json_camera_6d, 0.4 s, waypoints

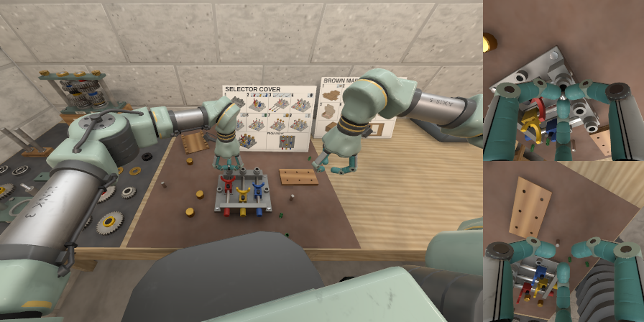R 267 24 509, 0 69 72, -11 72 -69, 24, tips 0 -20 132, 17 10 132, -17 10 133. L -49 26 638, 0 69 72, 0 -72 69, 8, tips 0 11 132, 11 -6 132, -11 -6 132. Base. Head -12 46. Camera 1376, 0 -69 -72
{"right": {"position": [0.267, 0.024, 0.509], "rotation": [0.994, 0.079, -0.071, -0.107, 0.719, -0.687], "gripper": 0.024, "thumb": [0.000, -0.020, 0.132], "index": [0.017, 0.010, 0.132], "middle": [-0.017, 0.010, 0.133]}, "left": {"position": [-0.049, 0.026, 0.638], "rotation": [-1.000, -0.002, 0.003, 0.004, -0.720, 0.694], "gripper": 0.008, "thumb": [0.000, 0.011, 0.132], "index": [0.011, -0.006, 0.132], "middle": [-0.011, -0.006, 0.132]}, "base": [0.000, 0.000, 0.000], "head": [-0.215, 0.806]}

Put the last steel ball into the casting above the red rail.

{"right": {"position": [0.267, 0.024, 0.509], "rotation": [0.994, 0.079, -0.072, -0.107, 0.719, -0.686], "gripper": 0.024, "thumb": [0.000, -0.020, 0.132], "index": [0.017, 0.010, 0.132], "middle": [-0.017, 0.010, 0.132]}, "left": {"position": [-0.050, 0.032, 0.646], "rotation": [-1.000, -0.003, 0.002, 0.003, -0.720, 0.694], "gripper": 0.000, "thumb": [0.000, 0.009, 0.131], "index": [0.007, -0.004, 0.130], "middle": [-0.007, -0.004, 0.130]}, "base": [0.000, 0.000, 0.000], "head": [-0.215, 0.806]}
